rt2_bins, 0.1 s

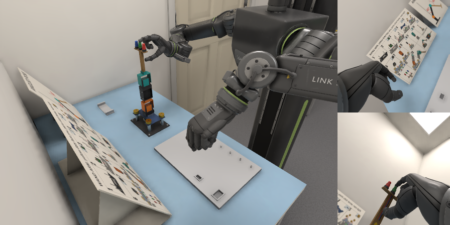R 514 -76 310, 90 37 -25, 23 10 97, 37, tips 13 10 104, 12 83 104, 5 37 62, -8 33 55, -18 33 50. L 472 338 214, 0 0 -100, -100 0 0, 14, tips 13 -21 105, 13 -58 105, 6 -36 62, -8 -34 56, -18 -33 50. Base. Camera 634 656 557, -21 -79 -57, -96 29 -4

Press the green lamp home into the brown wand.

0 128 128 128 128 128 128 187 128 128 128 128 125 127 128 128 128 128 128 128 128 128 128 128 128 128 128 128 128 212 128 128 128 128 128 128 128 128 128 128 128 128 128 128 128 128 128 128
